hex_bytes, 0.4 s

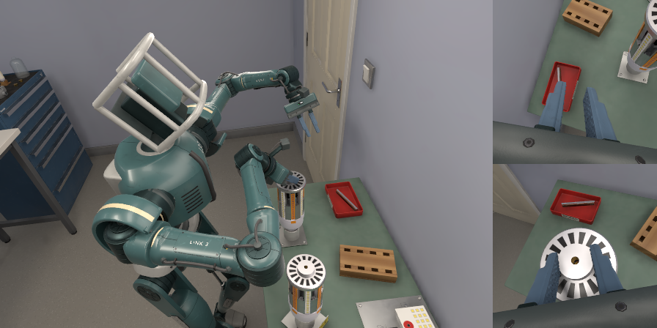R 68 665 744, 56 73 39, 58 0 -82, 36. L 166 621 919, 35 80 -49, -94 31 -15, 23. Base. Camera 964, -7 63 78, 99 11 0

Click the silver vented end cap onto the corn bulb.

77E7F988F800800800FD5800800800800800800CB2800800800
